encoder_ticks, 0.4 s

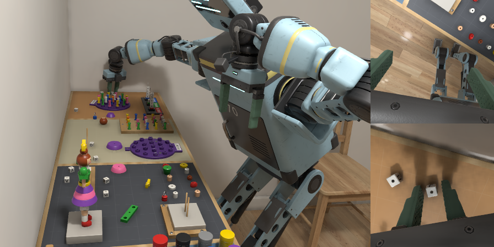R joints 110 98 -101 51 97 -65 33, 240 -871 16, 4 -21 -98, -98 -18 0, 28. L joints 156 60 -88 132 126 -102 76, 321 244 280, 0 0 -100, 0 -100 0, 110. Torso joints 364. Base. Camera 892 926 576, -49 -80 -35, -86 50 8
3298,3159,904,2632,3156,1311,2428,28,3823,2735,1048,3551,3483,890,2913,110,364,0,0,2048

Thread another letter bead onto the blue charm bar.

3298,3159,903,2631,3158,1312,2421,10,3823,2735,1048,3551,3483,890,2913,110,364,0,0,2048
